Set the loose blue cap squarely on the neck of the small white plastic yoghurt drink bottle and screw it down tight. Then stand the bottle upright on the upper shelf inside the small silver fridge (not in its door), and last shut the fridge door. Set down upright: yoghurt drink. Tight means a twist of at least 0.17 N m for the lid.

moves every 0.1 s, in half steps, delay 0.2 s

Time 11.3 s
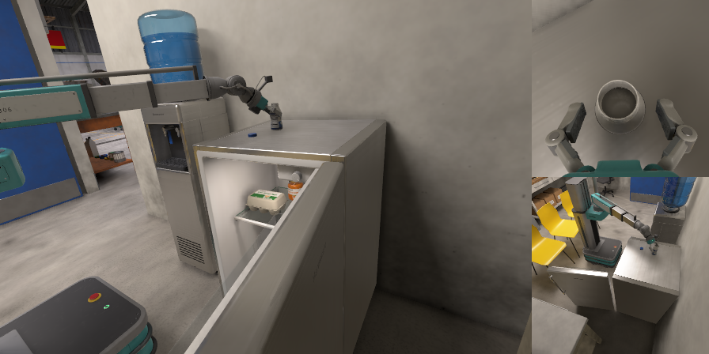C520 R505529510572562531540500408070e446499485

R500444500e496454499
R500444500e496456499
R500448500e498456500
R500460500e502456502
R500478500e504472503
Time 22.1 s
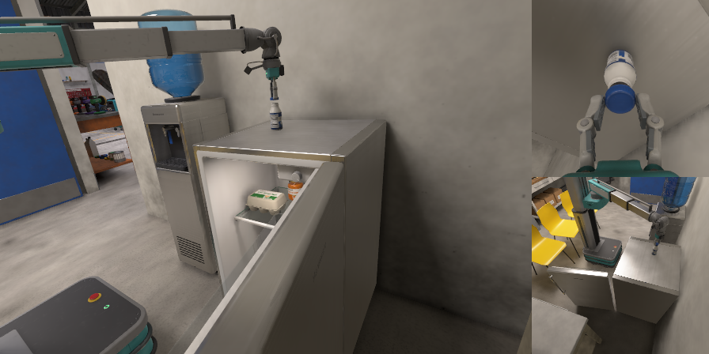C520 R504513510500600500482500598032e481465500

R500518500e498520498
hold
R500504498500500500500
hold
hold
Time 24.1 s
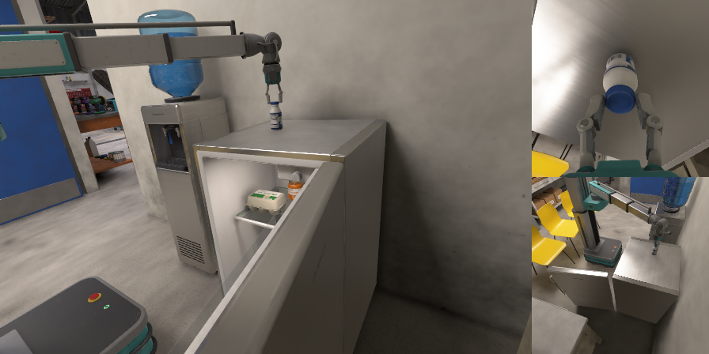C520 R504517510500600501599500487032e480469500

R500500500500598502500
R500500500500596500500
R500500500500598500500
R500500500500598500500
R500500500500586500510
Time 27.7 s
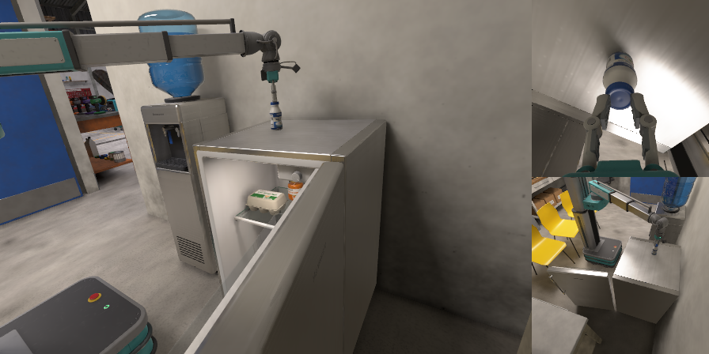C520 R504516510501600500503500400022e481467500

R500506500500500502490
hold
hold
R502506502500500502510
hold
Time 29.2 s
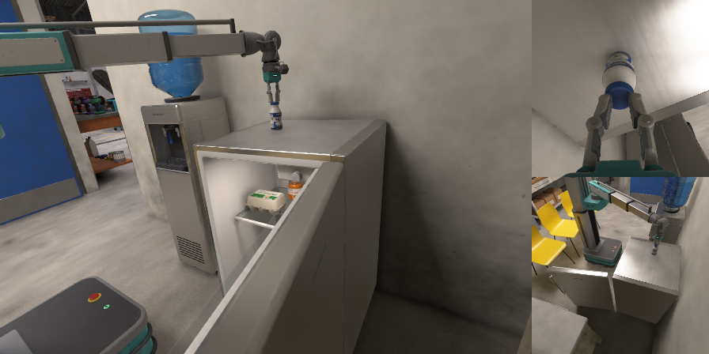C520 R504516510500600500406500466018e481468500

R504504501500590502500
R504504501500558502500
R502502500500522500500
hold
hold
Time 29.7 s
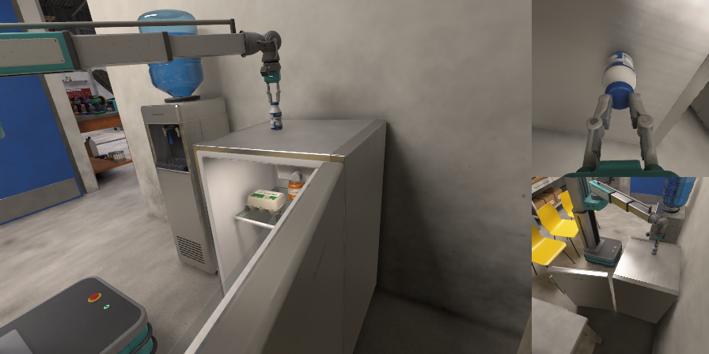C520 R504516510500600500403500526018e481468500

hold
R502504500
R502506500
hold
hold
hold
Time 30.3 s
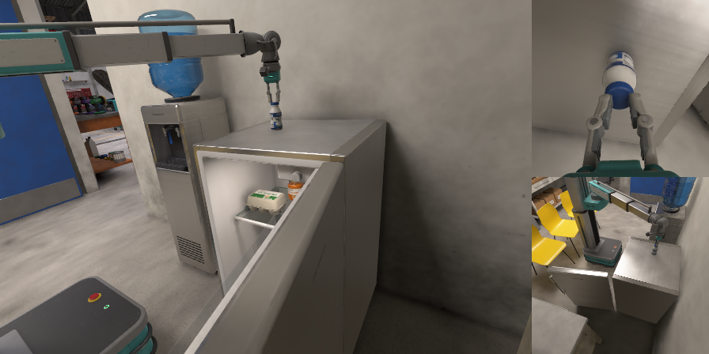C520 R504516510501600500403501526018e480468500

R504506499500540502500
R504506499500580502500
R502506498500594502500
R502506500500588502500
R502506502500558502500
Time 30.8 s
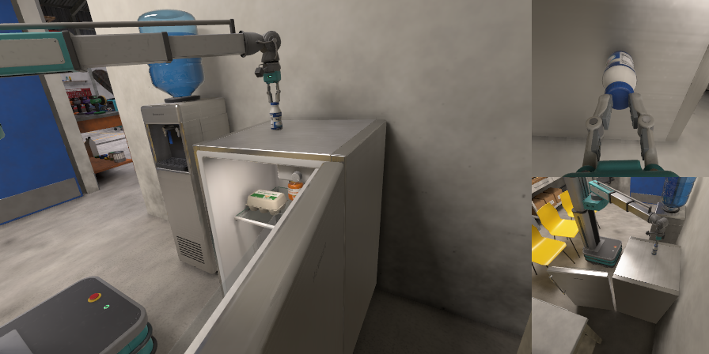C520 R504516510500600500419500559018e481468500

hold
hold
hold
R504506503500502500532
hold
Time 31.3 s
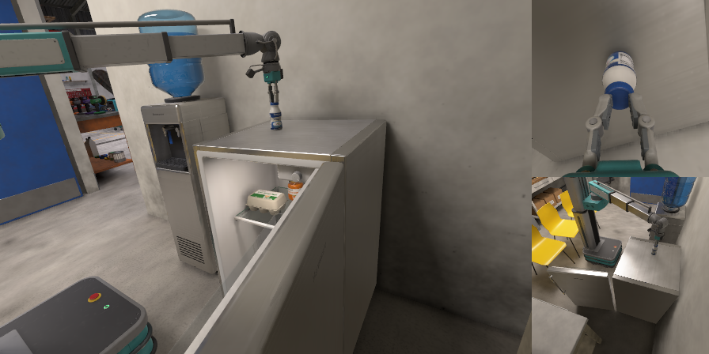C520 R503516509500600500443500582019e481468500

hold
hold
hold
hold
hold
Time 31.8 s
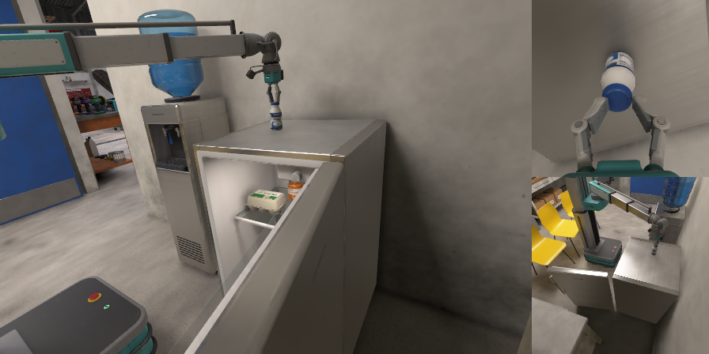C520 R504517510500600500443500582047e480468500

hold
R500500500501486496518
R500498500504462490500
R500498500505438483500
R500496500504424476500
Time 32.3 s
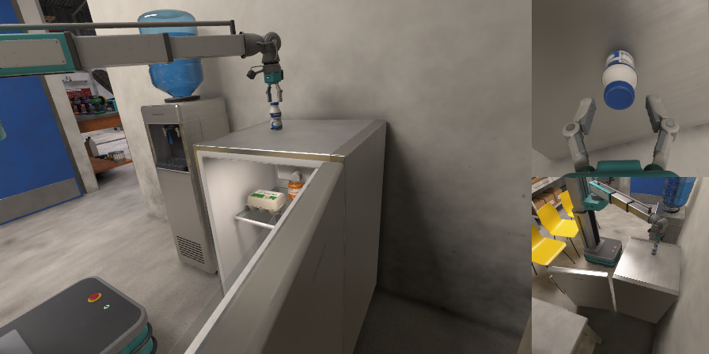C520 R504517510503600501433501575057e479468500

R500494500500418474500
R500492500497416471500
R502490500493416468500
R500488500489418468500
R500486500485418465500
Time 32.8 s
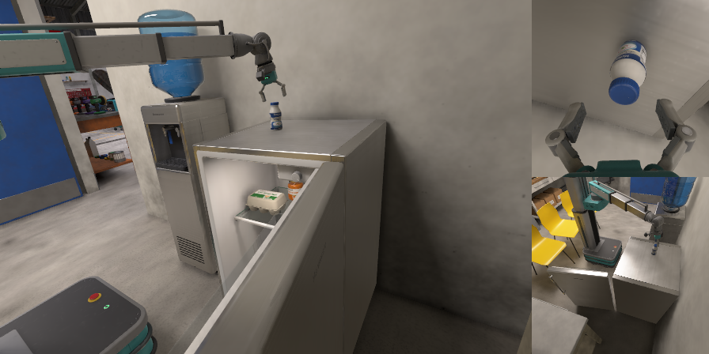C520 R504515510524597510403523510070e469468495

R500484500481420465500
R500482500478422462500
R500480500476422462500
R500478500472424461500
R502476500468428458500
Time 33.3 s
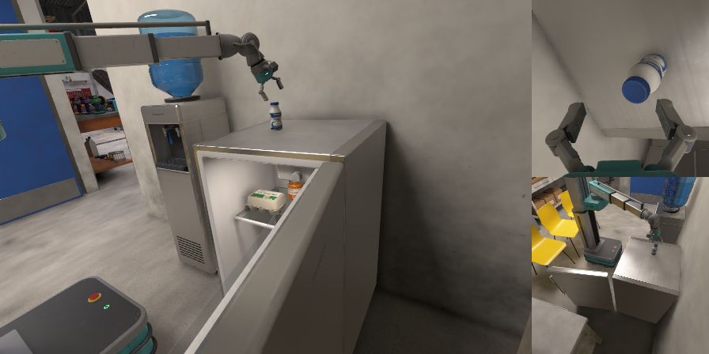C520 R504511510545588519436546438070e459468491

R500474500466430458500
R500474500463432455500
R500472500461436455500
R500472500460442457500
R500474500464450462500
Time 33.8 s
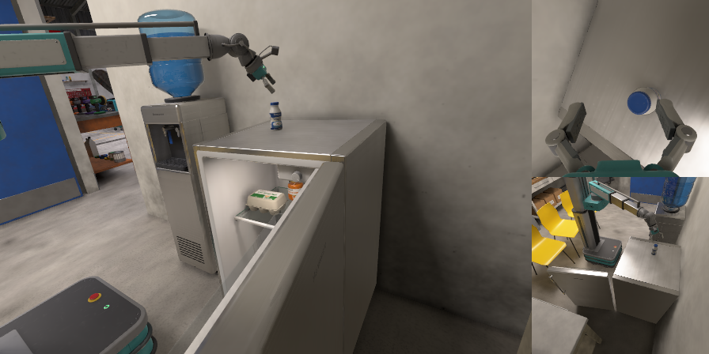C520 R505504510562573527506530405070e451468487

R500476500469460469500
R500484500477474478500
hold
hold
R500500500500500498500
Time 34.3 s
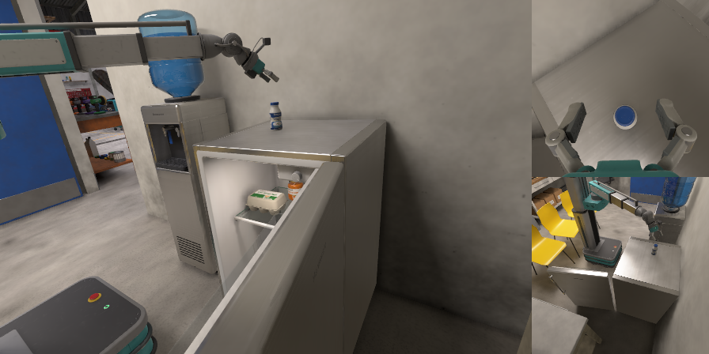C520 R504499510570565530539501408070e447468486

hold
hold
R500502500
R500512500e502512500
R500528500e502528500
R500542500e502540500
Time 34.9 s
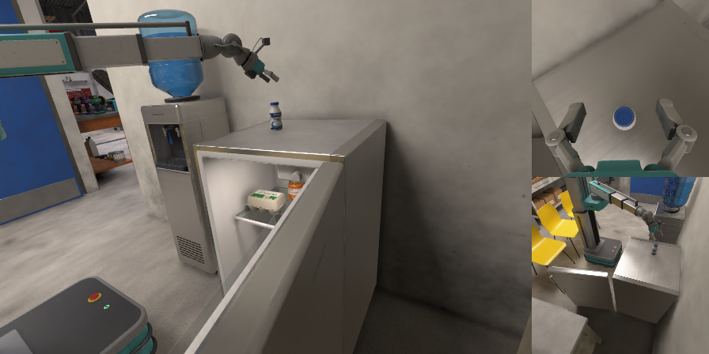C520 R504500510571564530539500408070e447469486

R500552500e504544501
R500558500e506544501
R500556500e504544501
R500552500e502544500
R500552500e502544500
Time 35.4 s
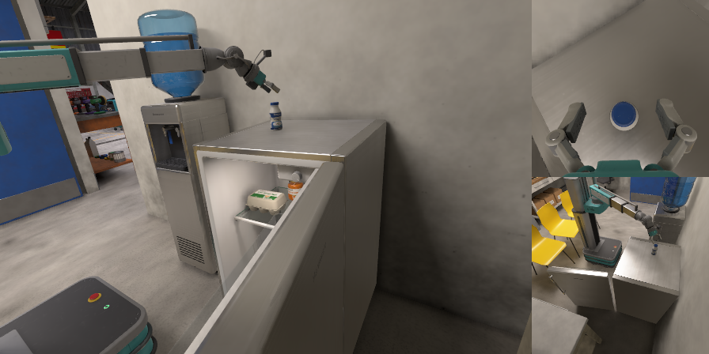C520 R505512510570565530539501408070e447481486

R500550500e500544500
R500552500e502544500
R498552500e500544500
R500546500e498544498
R500536500e496542497
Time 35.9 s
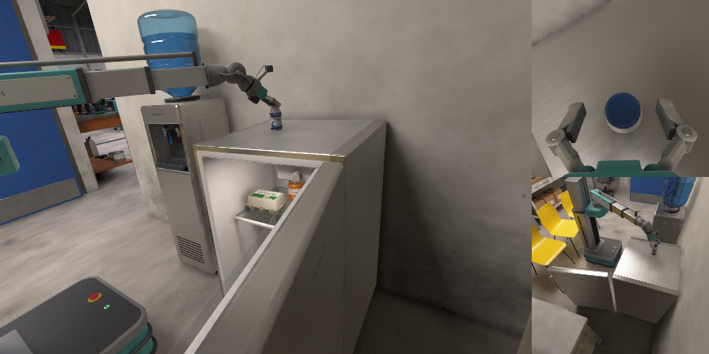C520 R505524510570565530539501408070e447494486

R500520498e498524498
hold
hold
hold
hold
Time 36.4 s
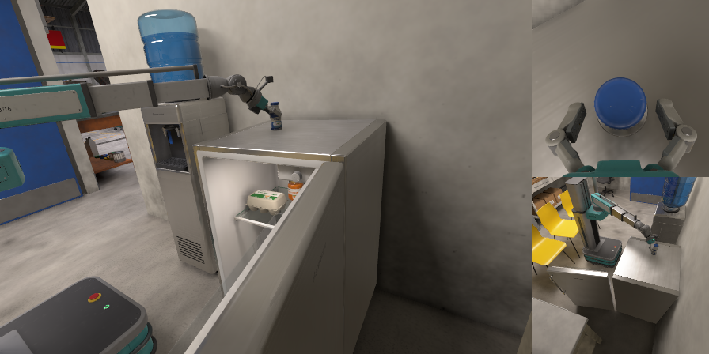C520 R505531510571564530539501408070e447499485

R500500500500500500472
hold
hold
hold
hold
hold
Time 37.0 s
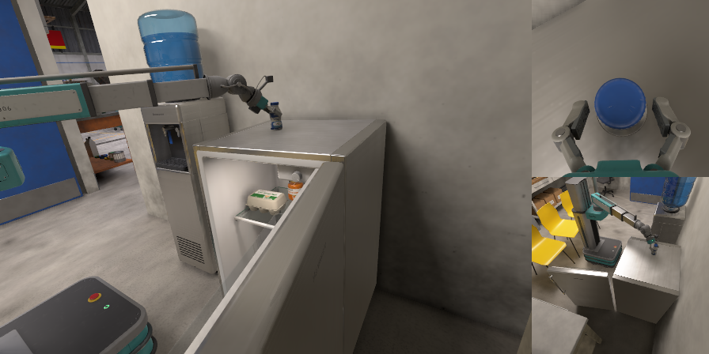C520 R505531510571564530539501408056e447499485

hold
R500500500500500500495
R500498500500500498500
R499488496503500492500
R494478485506498485500
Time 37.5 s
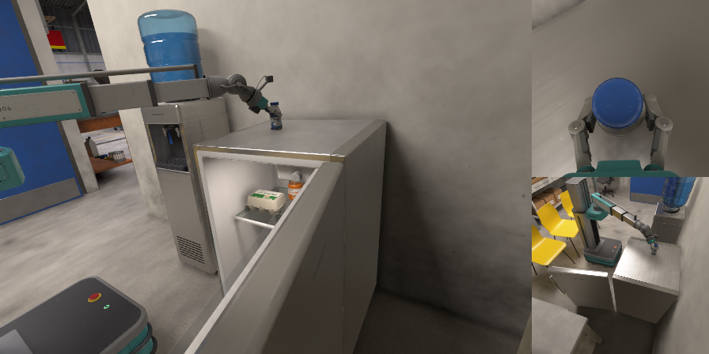C520 R505530510571564530539501408044e447499485

R484476451506496485500
R470480420504492488500
R461488403503492494500
R459496400500492498500
R461500401500492500500
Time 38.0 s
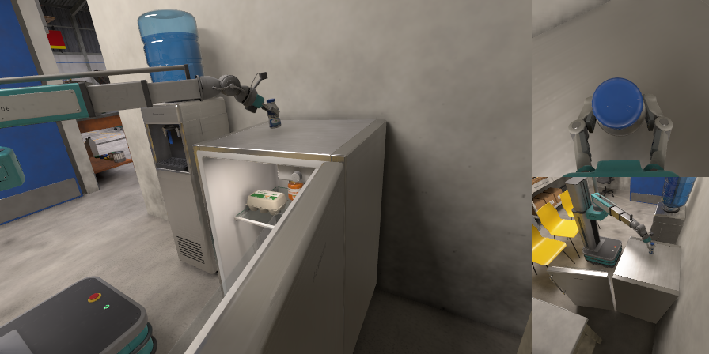C520 R500526498576555536543500410044e438499469

R460500398500492500500
R460500398500492500500
R461500401500492500500
R462500399500492500500
R460500398500492500500
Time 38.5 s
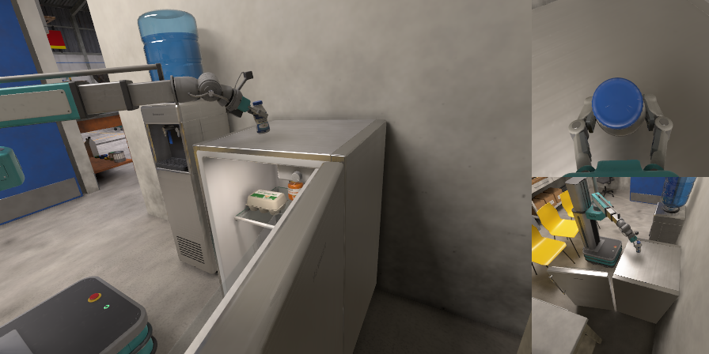C520 R489526470573554542550500413044e427499443

R459502400500492500500
R461502401498492500500
R463500403498492500500
R464498409500492500500
R468498422500494500500
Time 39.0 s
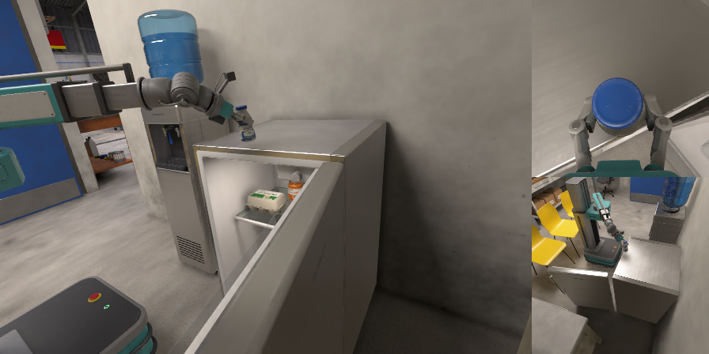C520 R478526443569554547556500417044e418499417

R475500439500494500500
R487500468
R498500489
hold
hold
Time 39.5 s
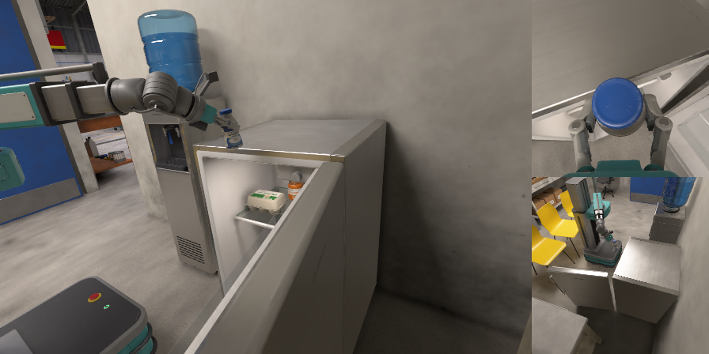C520 R471526427567554551561500420044e413499405

hold
R500504500
R500512500e500510502
R500520500e500518502
R500526500e500526502
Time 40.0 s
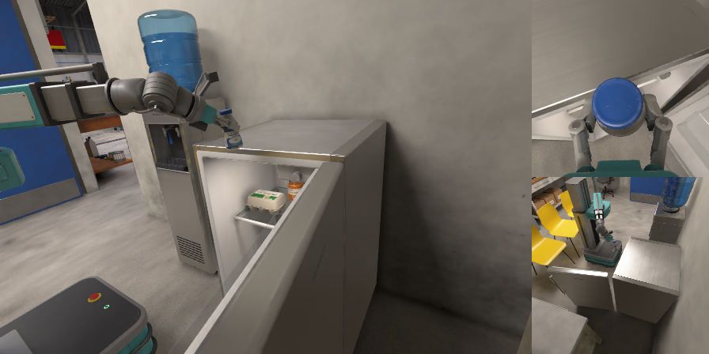C520 R471526427567554551560500420044e413500405

R500534500e500532500
R500540500e500540500
R500548500e500542502
R500554500e502544502
R500556500500500500500e502544502
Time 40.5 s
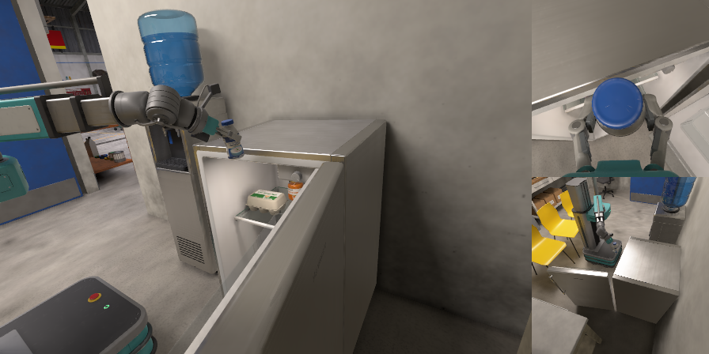C520 R471535427567554551560500420044e414510405

R498554500e502544502
R498552500e500544502
R500550500e500544500
R500552500e502544500
R500550500e500544500
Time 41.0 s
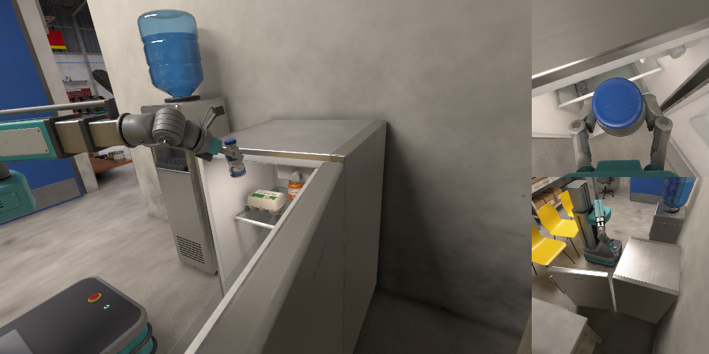C520 R471549427566556550560500420044e414523406

R500550500e500544500
R500550500e500544500
R500552500e500544500
R500552500e500544500
R500552500e500544500
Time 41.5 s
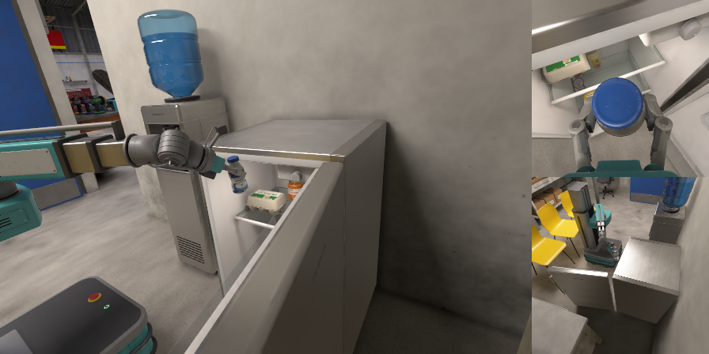C520 R471561427566556550560500420044e414535406

R500552500e500544500
R500548500e500544500
R500548500e498544500
R498550500e500544500
R500552500e500544500
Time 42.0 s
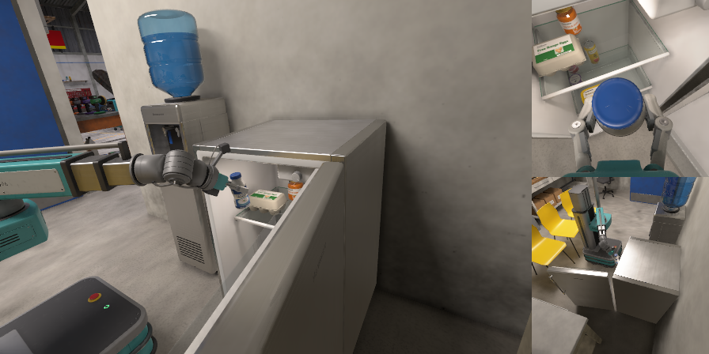C520 R471573427566556550560500420044e414548406

R500552500e502544500
R500550500e500544500
R498550500e500544500
R500552498e500544500
R500552498e502544500
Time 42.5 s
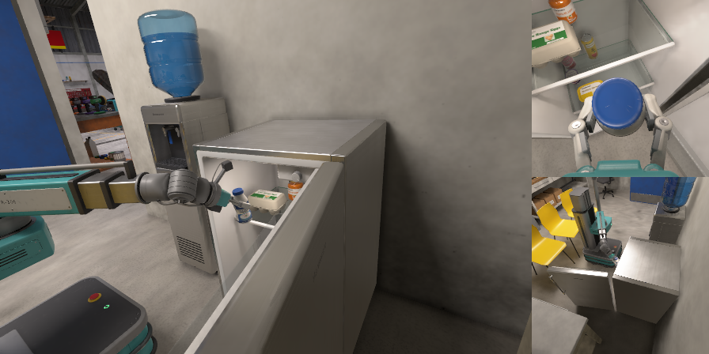C520 R471586427566556550560500420044e414560406

R500548500e500544500
R500550500e500544502
R500552500e500544500
R500552500e500544500
R500548500e498544500
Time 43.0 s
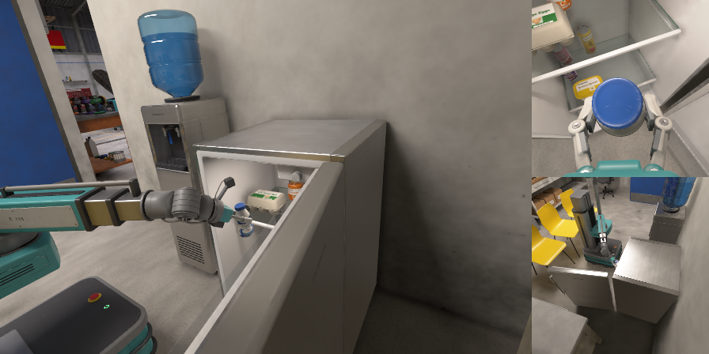C520 R471599427566556550560500420044e414573405

R500540500e496544499
R500532500e496538499
R500522500e498526500
R498512500e500514500
hold
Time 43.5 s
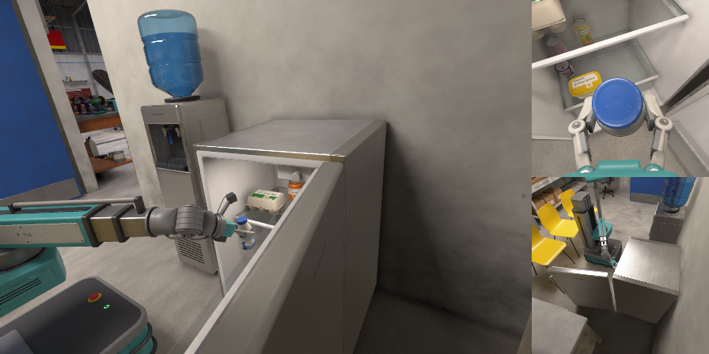C520 R471609427567554551560500420044e414583405

R500500500
hold
hold
hold
R521500524
R543500547
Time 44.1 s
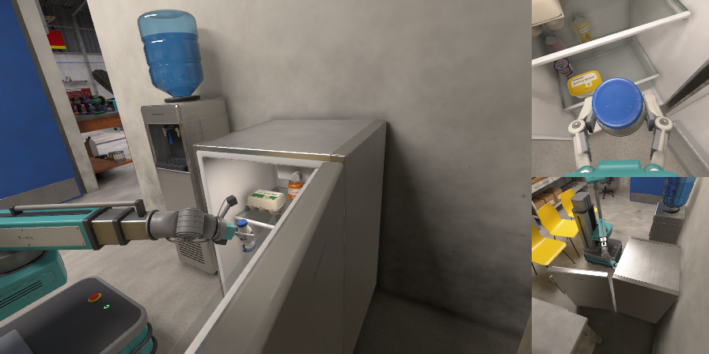C520 R471610427567554551560500420044e414584405

R561502564
R565500571
R569500576
R569500574
R569500574
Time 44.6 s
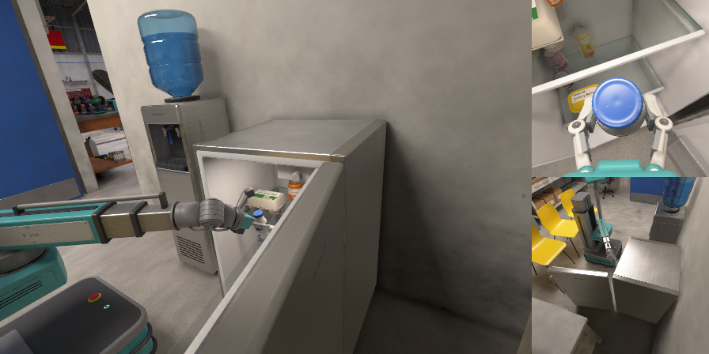C520 R487610444567555551560500420044e429584419

R567498572
R565498571
R564500569
R555504560497500504500
R545508550495500505500
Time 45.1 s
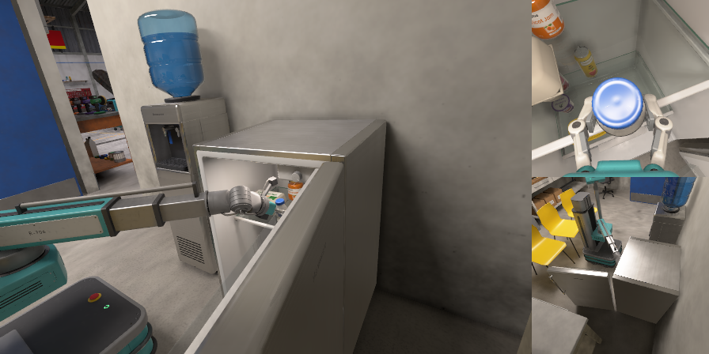C520 R506611463567554551560500420044e448584436

R529514533492500509500
R516518517492500511500
R505516505492500511500
R502512500495500507500
R500506500497500506500
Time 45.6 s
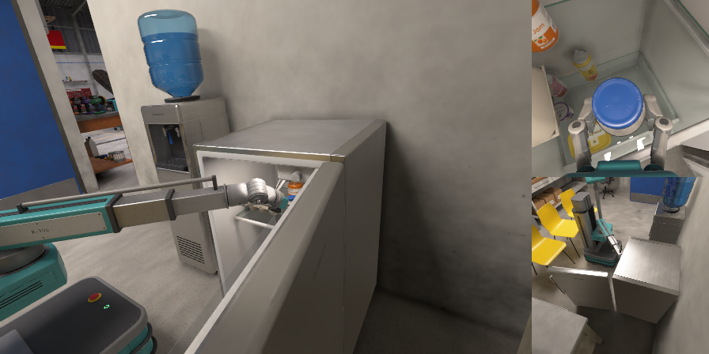C520 R513614471562562547560500420044e458584445

hold
hold
hold
R498500500500500500525
hold
hold
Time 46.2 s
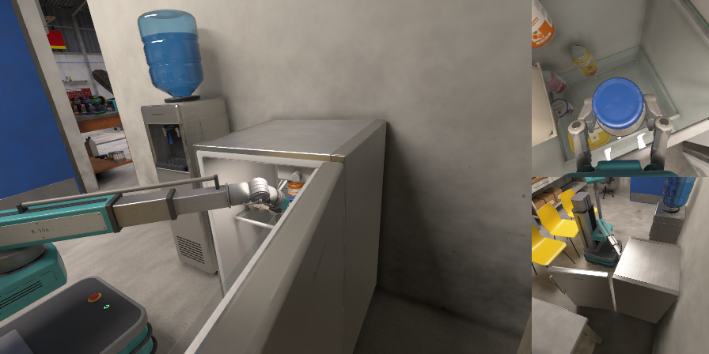C520 R513615471561564546560500420044e458584445

hold
hold
hold
hold
hold
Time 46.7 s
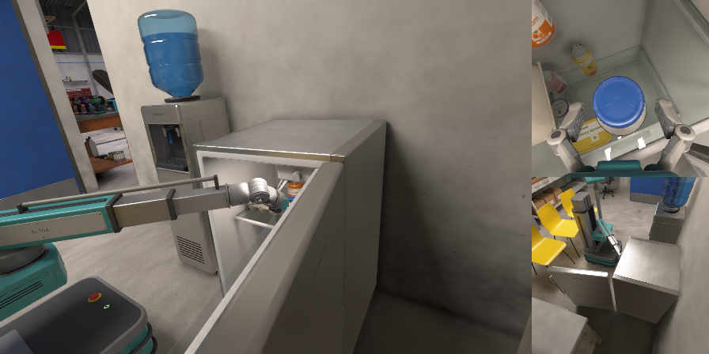C520 R513615471561564546560500420069e458584445

R487498492
R466496474500500498500
R443494454
R427494440503500496500
R420494428503500496500
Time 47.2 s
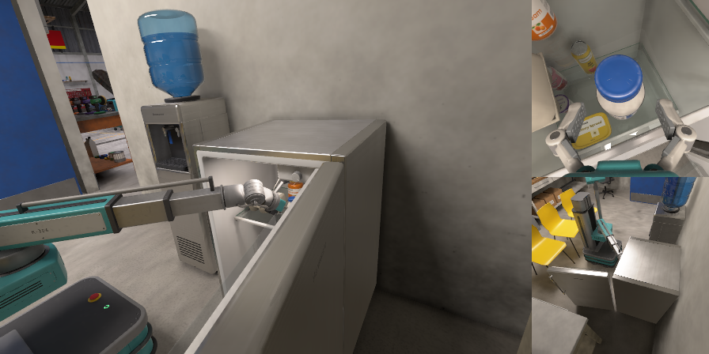C520 R506615466562563546560500420069e451584440

R424496419
R430496418500500500500
R432498416500500498500
R433500414
R433500414
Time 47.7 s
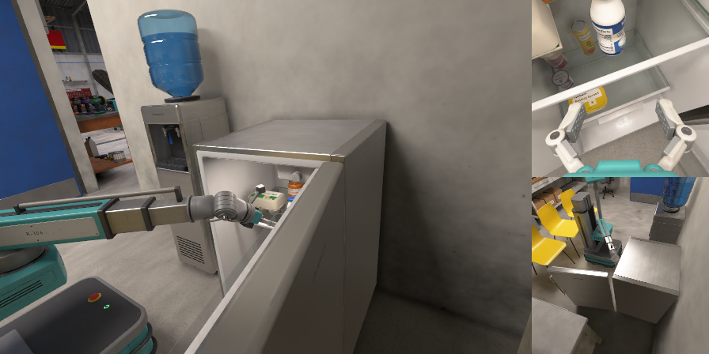C520 R485613445563561547560500420069e429584421

R438498419
R444498430500500500500
R461500451
R483500477
hold
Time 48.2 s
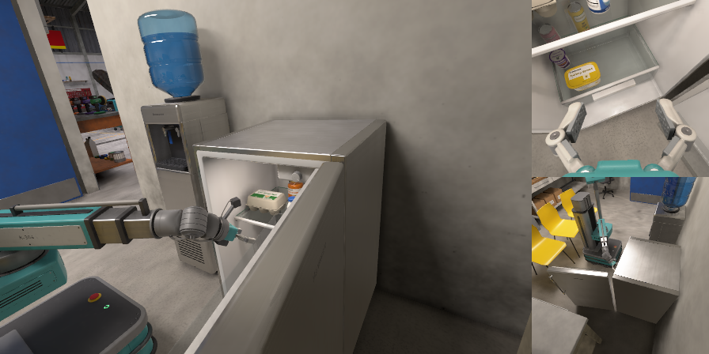C520 R470613425564561548560499420069e414584405

hold
R500500502
hold
hold
R500496500
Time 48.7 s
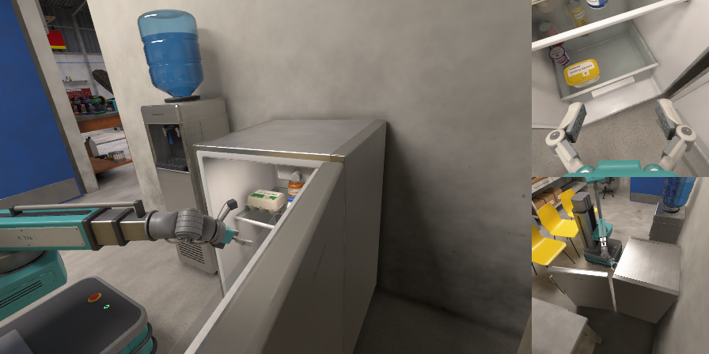C520 R469613425564561548560499420069e413584404

R500488500e500490500
R500480500e500482500
R500472500e500474500
R500464500e500466500
R500456500e500458500
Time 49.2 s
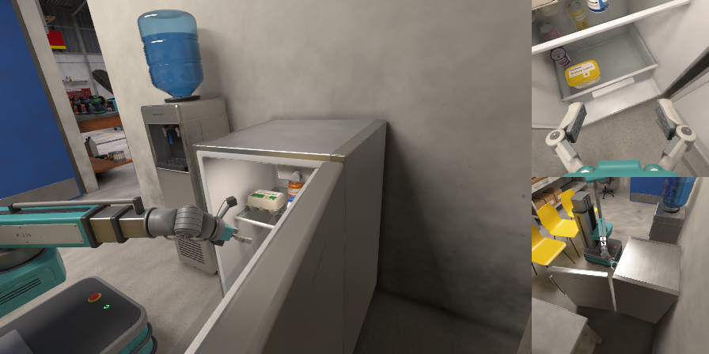C520 R469609425564561548560499420069e413580404

R500450500e498456498
R500444500e498456498
R500442500e496456497
R500446500500500502500e498456498
R500448500e500456500
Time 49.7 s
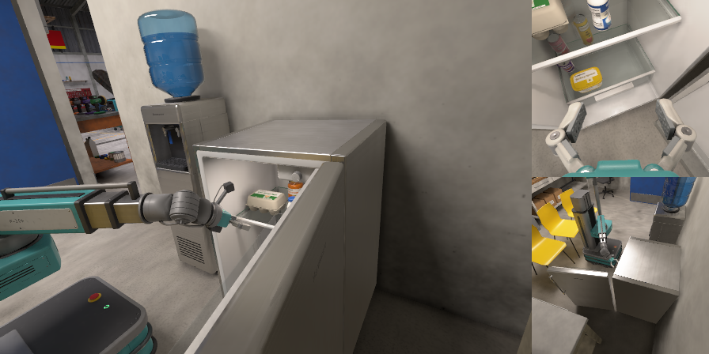C520 R469597425565559548560499420069e413568404

R500448500e500456500
R500446500e500456500
R500448500e500456500
R500448500e500456500
R500448500e500456500
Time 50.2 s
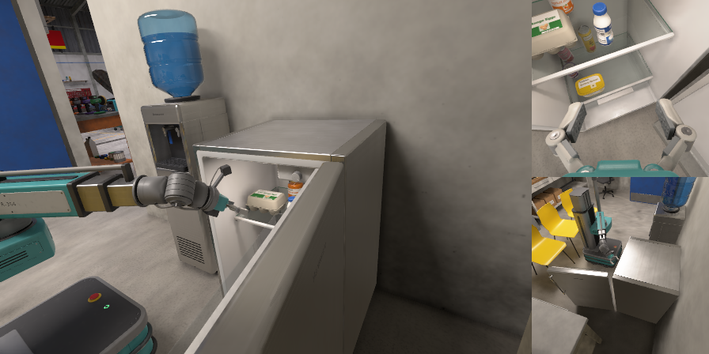C520 R469584425565559549560500420069e413555404

R500446500e500456500
R500448500e500456500
R500450500e500456502
R500450500e500456502
R500450500e500456500
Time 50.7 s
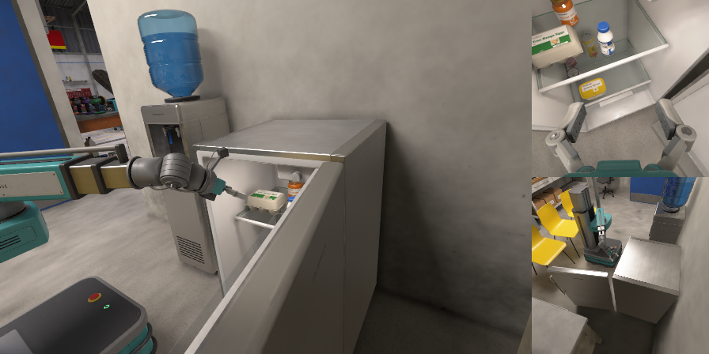C520 R469571424565559549560500420069e413543404

R500446500e500456500
R502446500e500456500
R500450500e500456500
R500448500e500456502
R500448502e498456500
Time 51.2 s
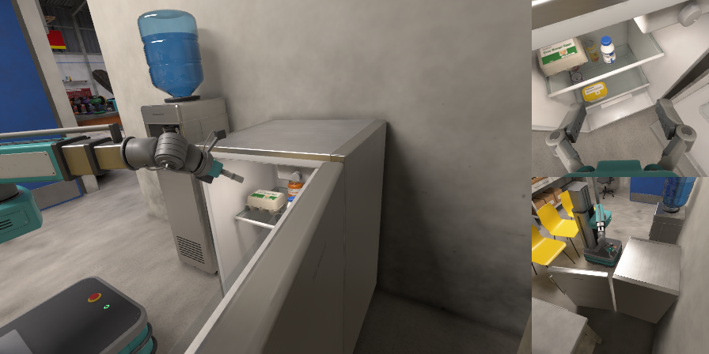C520 R470559424565559549560500420069e413530404

R500448500e500456500
R500450500e500456500
R500448500e500456500
R500448500e500456500
R500450500e500456500
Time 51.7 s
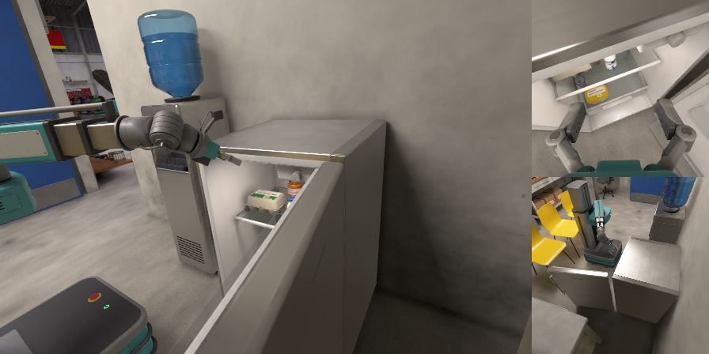C520 R469546425565559549560500420069e413518404

R500454500e502456502
R500462500e504456503
R500470500e502468502
R500480500e500480502
hold
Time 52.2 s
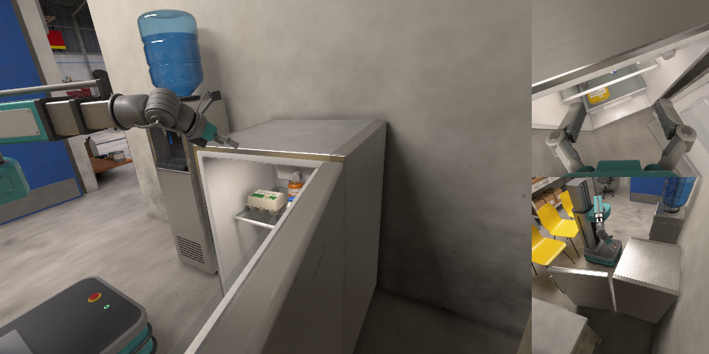C520 R469536425564560548560500420069e413506404

R500498500
hold
hold
R514502466498510502460
R529504432497520504460
R539504409499526504460
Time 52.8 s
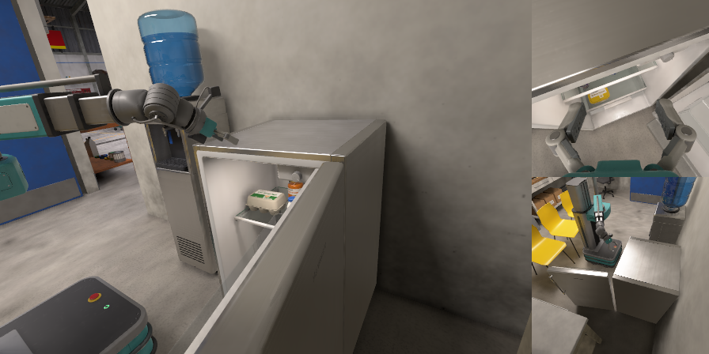C520 R470535424564560547560500420069e414505403

R542504401497528504460
R545502398498530502460
R544500400500532502460
R543500398500532500460
R543500399498530500500
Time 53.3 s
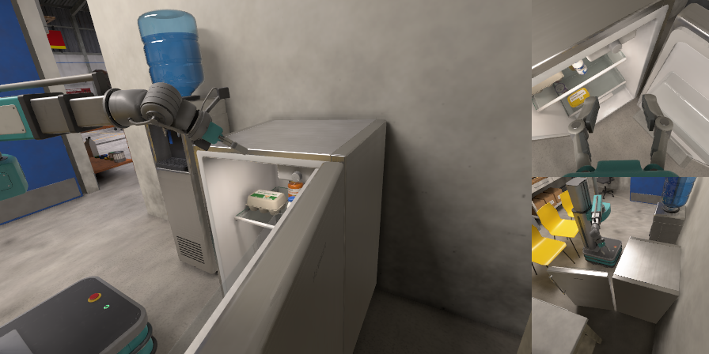C520 R480536398572563529538500407035e421505388

R543500398500530500500
R543498399500530500500
R543498398500530500500
R543500399500530502500
R543500399500530502500
